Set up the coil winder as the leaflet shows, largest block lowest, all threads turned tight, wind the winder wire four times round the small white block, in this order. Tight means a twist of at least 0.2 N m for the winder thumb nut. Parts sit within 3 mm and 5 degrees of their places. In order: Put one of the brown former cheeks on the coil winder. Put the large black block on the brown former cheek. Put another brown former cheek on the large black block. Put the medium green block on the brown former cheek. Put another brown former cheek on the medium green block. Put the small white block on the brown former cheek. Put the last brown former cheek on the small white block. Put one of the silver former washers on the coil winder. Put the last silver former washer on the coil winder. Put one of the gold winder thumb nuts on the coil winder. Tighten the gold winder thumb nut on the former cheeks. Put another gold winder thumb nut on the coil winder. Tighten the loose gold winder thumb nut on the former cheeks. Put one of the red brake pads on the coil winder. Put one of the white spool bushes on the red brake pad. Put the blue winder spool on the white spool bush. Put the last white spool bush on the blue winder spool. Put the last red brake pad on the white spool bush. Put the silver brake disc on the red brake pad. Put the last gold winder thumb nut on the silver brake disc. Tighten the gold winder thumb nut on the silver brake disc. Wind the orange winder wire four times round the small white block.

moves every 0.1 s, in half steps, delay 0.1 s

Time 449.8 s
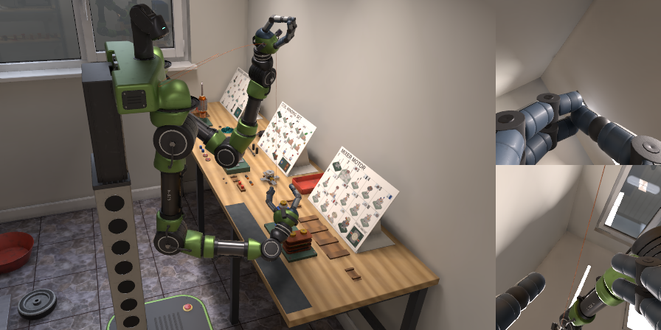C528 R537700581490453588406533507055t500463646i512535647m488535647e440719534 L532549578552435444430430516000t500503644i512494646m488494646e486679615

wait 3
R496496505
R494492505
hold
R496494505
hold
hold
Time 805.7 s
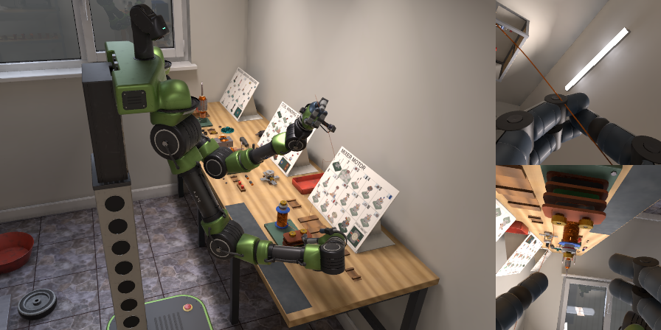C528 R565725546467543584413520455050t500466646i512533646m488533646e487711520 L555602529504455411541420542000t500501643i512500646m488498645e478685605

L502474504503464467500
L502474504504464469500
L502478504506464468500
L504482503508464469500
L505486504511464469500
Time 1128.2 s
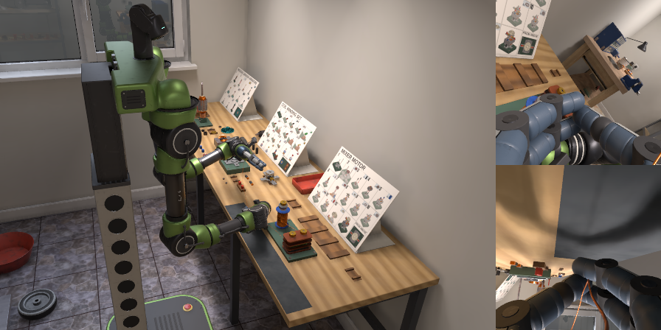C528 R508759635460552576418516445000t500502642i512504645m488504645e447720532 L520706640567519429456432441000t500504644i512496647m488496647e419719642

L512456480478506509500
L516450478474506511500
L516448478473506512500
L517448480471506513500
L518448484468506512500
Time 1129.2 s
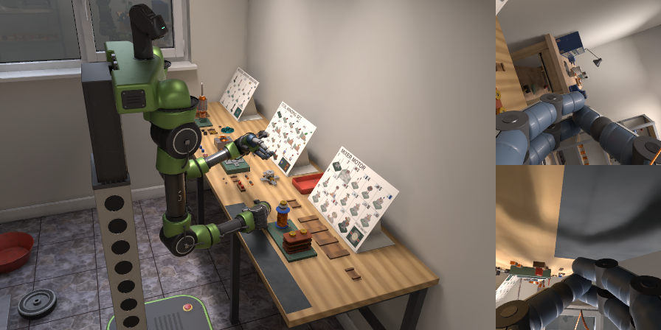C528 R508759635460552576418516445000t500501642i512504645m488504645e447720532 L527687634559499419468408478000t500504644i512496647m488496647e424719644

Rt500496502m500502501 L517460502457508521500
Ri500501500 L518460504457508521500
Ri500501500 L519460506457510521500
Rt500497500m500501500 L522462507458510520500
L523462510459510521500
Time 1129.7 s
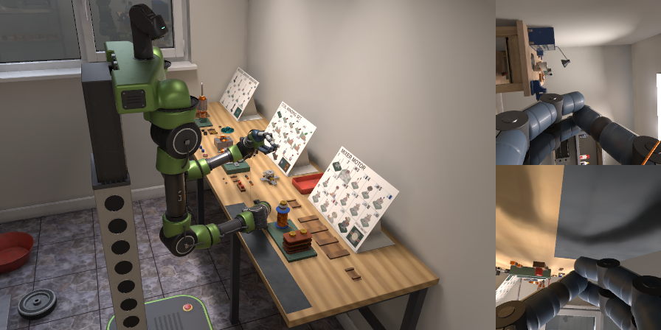C528 R508759635460552576418516445000t500499643i512506646m488506646e447720532 L530679635555483418482402508000t500504644i512496647m488496647e425719644

L526460511460510523500
Rt500498501 L526458511460510523500
L527456513461512525500
L527458513461512525500
L526462511466512522500
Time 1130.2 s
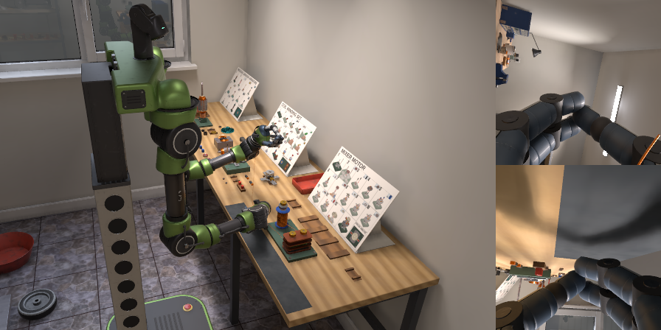C528 R508759635460552576418516445000t500497643i512506646m488506646e447720532 L536671637552470420500407536000t500504644i512496647m488496647e428718644

Rm500499500 L521468509471508518500
L514480506481504512500
hold
Ri500499500 L500496500
Rt500500501
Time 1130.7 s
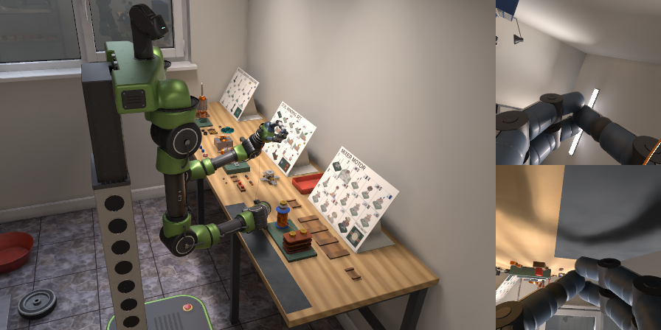C528 R508759635460552575418516445000t500497643i512506646m488506646e447720532 L540666639552463423511414550000t500504644i512496647m488496647e429718644

hold
Rm500499500
Rt500501500
hold
Rm500498499
hold
Ri500498500
hold
Rt500501500i500498499
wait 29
L500494500500502500500
L503490501498502501500
L505484502497502504500
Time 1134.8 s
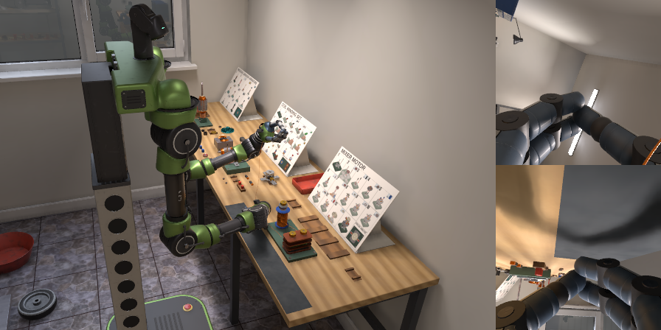C528 R508759635460552575418516445000t500497644i512506646m488506646e447720532 L540665639552462423512414550000t500504644i512496647m488496647e429718644

L505482502
L505480502497502504500
L505482502
hold
hold
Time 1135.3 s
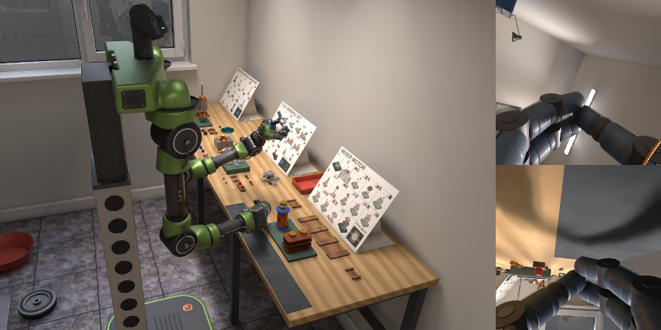C528 R508759635460552575418516445000t500497644i512506646m488506646e447720532 L541662640551462423514415551000t500504644i512496647m488496647e431718644

hold
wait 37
L500494500
L502488499
L503484501
L503482501
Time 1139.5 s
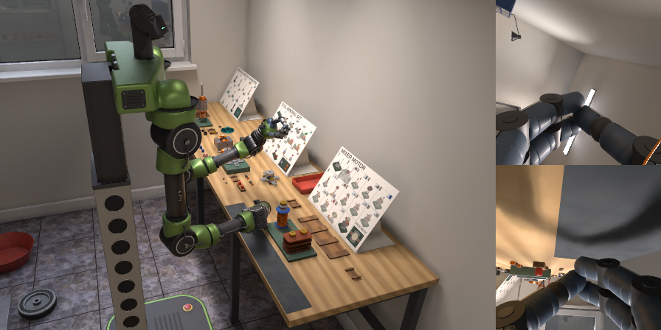C528 R508759635460552576418516445000t500497644i512506646m488506646e447720532 L542661640551462423514415551000t500504644i512496647m488496647e432717645

hold
L500492500
hold
hold
hold
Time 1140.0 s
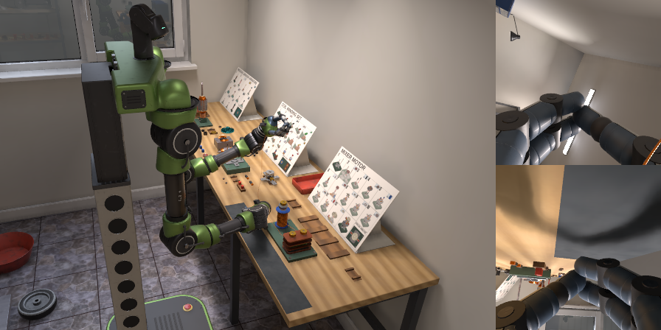C528 R508759635460552575418516445000t500497644i512506646m488506646e447720532 L543659640551462423514415551000t500504644i512496647m488496647e433717645

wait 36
R501496502502500499500 L498496501499500503500
R503492505 L497492504499502503500
R503486510504498498500 L497488508498502505500
R505482513503498496500 L498484510498502505500
R505478513503498496500 L498482513
R506476511502498495500 L498480514
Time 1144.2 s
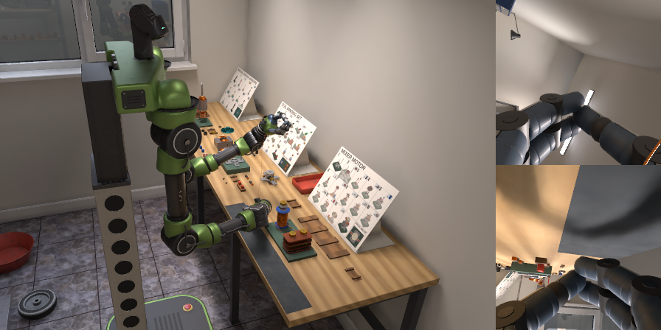C528 R509757636460551576418518445000t500497644i512506646m488506646e448720532 L543657641552463423517416552000t500504644i512496647m488496647e433717645

R505474506502496495500 L498478517
R504472503502496495500 L498478517
R504472500501496493500 L498476517
R504474498499496494500 L497476515
R503476496498496492500 L496476514
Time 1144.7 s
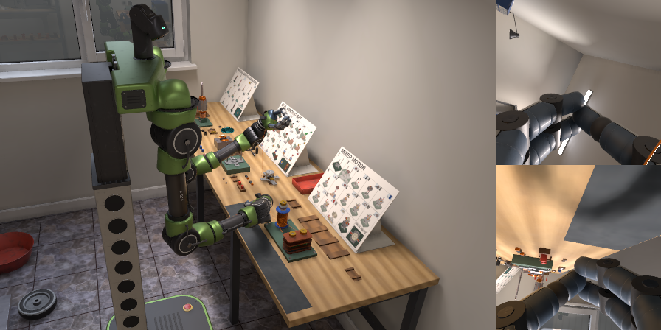C528 R510752637460552575420521443000t500497644i512506646m488506646e449720533 L543653645552463423518417552000t500504644i512496647m488496647e435717647

R503480496 L494480510
hold
R499492498499500498500 L496492502
hold
hold
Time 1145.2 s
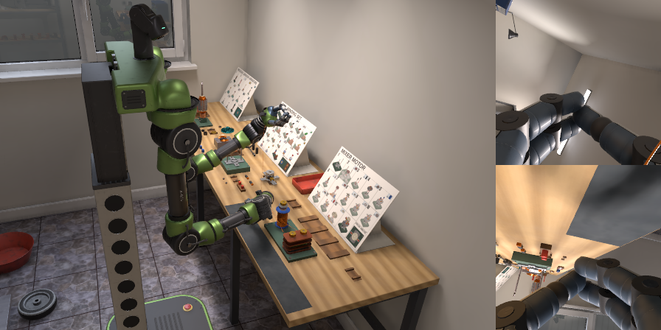C528 R511749637461554574422523442000t500497644i512506646m488506646e449720533 L542651647552463423518417552000t500504644i512496647m488496647e436716648

hold
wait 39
R497492495498498496500 L489492510496500497500
R497484490496496493500 L481486524495500494500
R496472484495494487500 L469480539491500491500
R496464480494492485500 L462476549490500489500
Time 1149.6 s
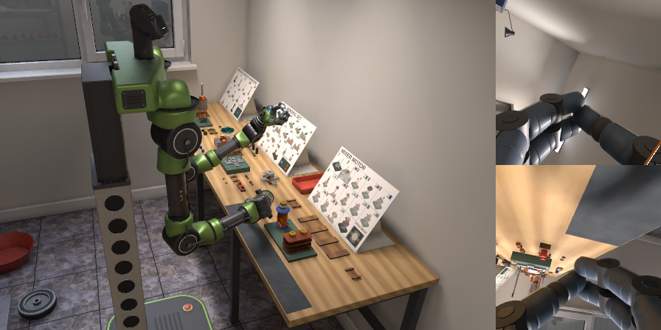C528 R510748636461556573423524441000t500497644i512506646m488506646e449720533 L541649649551460424516417554000t500504644i512496647m488496647e436716648

R496460475493492483500 L457476552490498489500
R497460472492492484500 L458476549490498489500
R496464471493492486500 L460480544491498491500
R498466470493492486500 L462482536494498492500
R500468466493492488500 L466486529494498492500
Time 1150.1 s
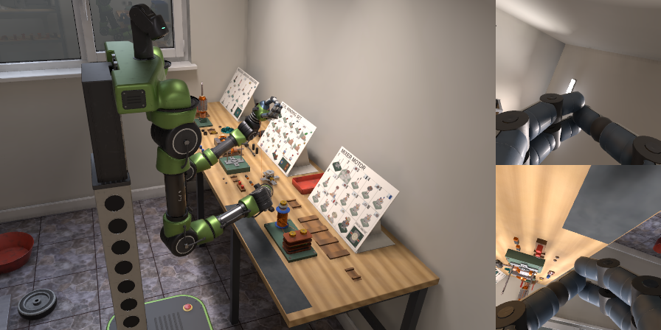C528 R510741631464563568429529436000t500497644i512506646m488506646e447720532 L533645659549451428510421560000t500504644i512496647m488496647e434717649

R504468464495492487500 L467486524495496491500
R506470463495492487500 L470488520496496493500
R508472464495494487500 L473490517496498493500
R510472463494494489500 L475494513
R513474464495496491500 L481496510t500495498i500506498m500505498
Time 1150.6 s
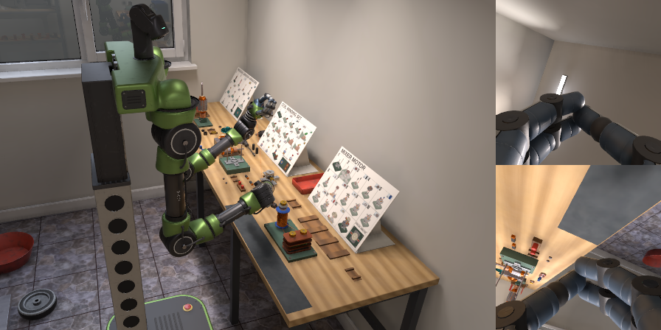C528 R511735624466568565435533431000t500497644i512506646m488506646e446720532 L527643663548445432503423564000t500504644i512496647m488496647e431717649

R516476462496496493500 L482496509t500487493i500512494m500512494
R519478463 L485496506500500500500t500480488i500518490m500518490
R521480462499498494500 L487498505
R522480464500498496500 L490498503t500483490i500516491m500516491
R519482467500498496500 L492498502
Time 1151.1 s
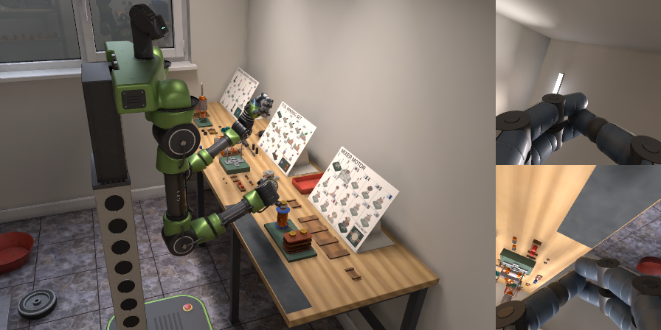C528 R515731616467571562438534429000t500497644i512506646m488506646e447720533 L525642665548444433503424565000t500500642i512499646m488498646e429718648

R517486473 L494498501502502499500
R510490481499498498500
R504494491
hold
R497498499499500498500
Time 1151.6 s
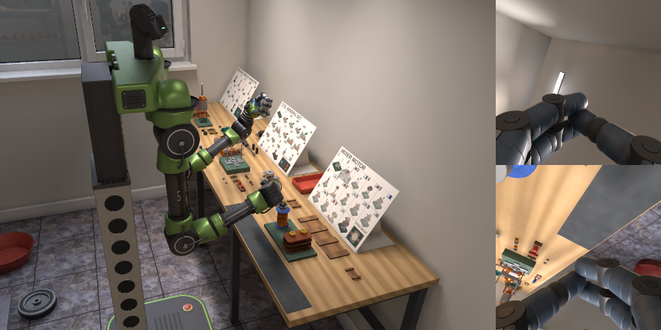C528 R518729612467571562440535428000t500497644i512506646m488506646e449720533 L524642665547444432503424565000t500500642i512498646m488498646e429718648

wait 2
R499498498
Lt500490495i500511495m500511495
Lt500495497i500506497m500506497
Lt500501500i500502499m500502499
Lt500504501i500499500m500499500
hold
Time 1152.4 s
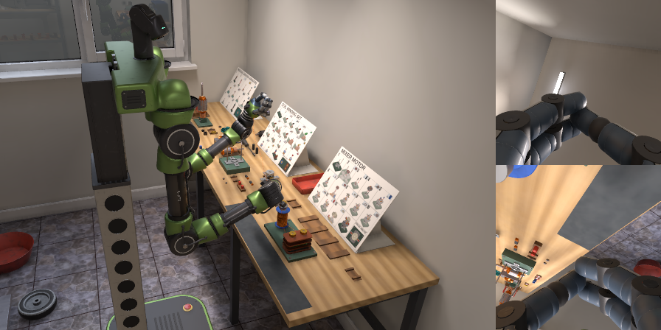C528 R518729612468572562440535428000t500497644i512506646m488506646e449720533 L524642665547444432503424564000t500503643i512497646m488497646e429718648

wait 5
L496502497505492497500
L494504497510484493500
L493508495517476489500i500501500
L493510495522470486500t500493497i500507497m500507497
L493512495524466485500t500485492i500514493m500513493
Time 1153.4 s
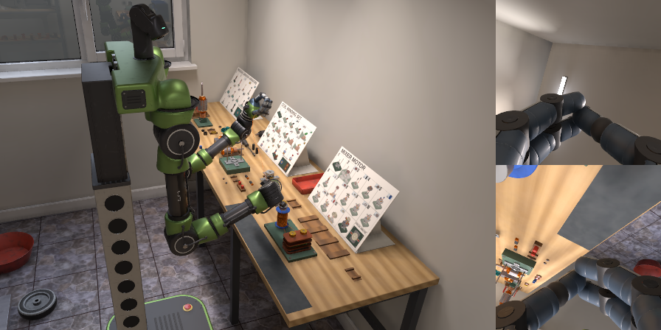C528 R518729612468572562440535428000t500497644i512506646m488506646e449720533 L524643665550446433496421561000t500504643i512497646m488497646e428718648

L492514493525464483500t500482489i500516491m500516491
L492514493525462483500t500483490
L493512495526462482500t500484491i500515492m500515492
L495512494527464483500i500515492
L495512494527464483500
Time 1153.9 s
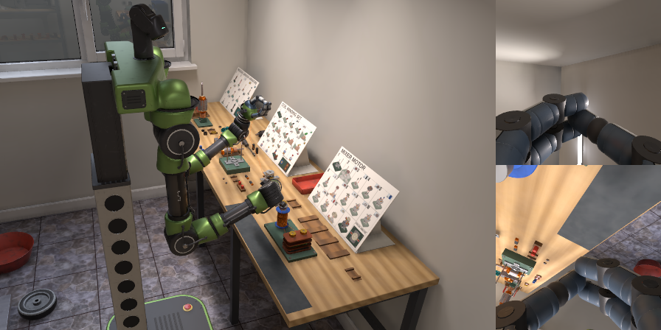C528 R518729612468572562440535428000t500497644i512506646m488506646e449720533 L523646664561450438474414543000t500500641i512499645m488499645e426718647

L494514492526464484500
L494516489527464483500
L495518487528464485500
L496520484530466484500
L498522483531466486500
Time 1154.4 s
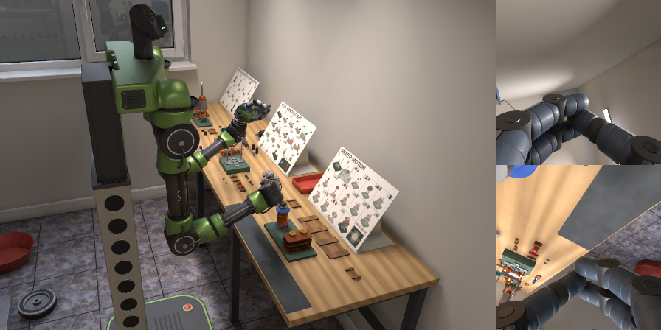C528 R518729612468572562440535428000t500497644i512506646m488506646e449720533 L522649663570454446456412517000t500500642i512499645m488499645e423719645

L499522480529466487500
L500522479529464487500
L502520478529464487500
L505520479531466486500
L505520479531466486500
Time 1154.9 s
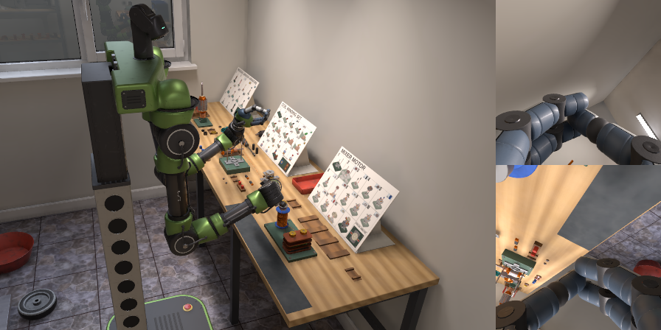C528 R518729612468572562440535428000t500497644i512506646m488506646e449720533 L523654660579457456447416487000t500500642i512499645m488499645e419719642

L507520478531466486500
L506520477529466487500
L506522472524472490500
L504524469517480493500
L504526464510488497500
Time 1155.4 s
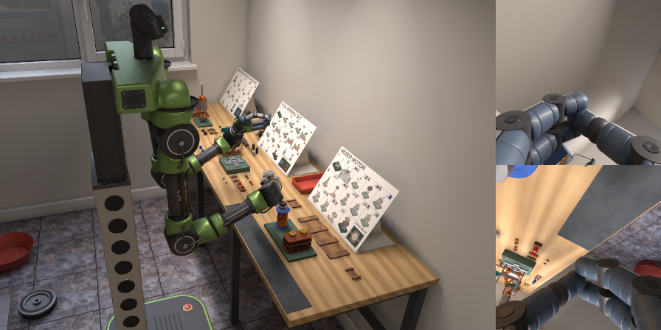C528 R518729612468572562440535428000t500497644i512506646m488506646e449720533 L525658656584458466446427458000t500500642i512499645m488499645e416720640

L505528461507492501500
L505528461504492500500
L505528461504492500500
L505530461506492499500
L505528461507494501500
